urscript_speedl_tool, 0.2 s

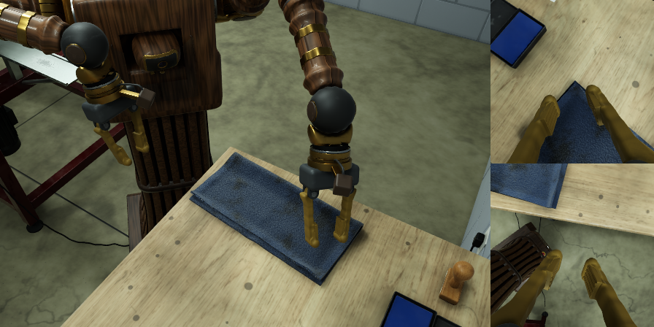R -214 564 581, 21 96 -16, -61 0 -80, 28. L 135 601 418, 1 86 -50, -95 -14 -27, 36. Camera 1596, 0 72 70, 100 0 0

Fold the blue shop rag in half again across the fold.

speedl(in_tool([-0.150, 0.127, -0.075, 0.00, 0.00, 0.00]), a=5) # right
rq_move(184) # right
speedl(in_tool([-0.035, -0.053, -0.005, -0.37, -0.07, 1.00]), a=5) # left
rq_move(153) # left
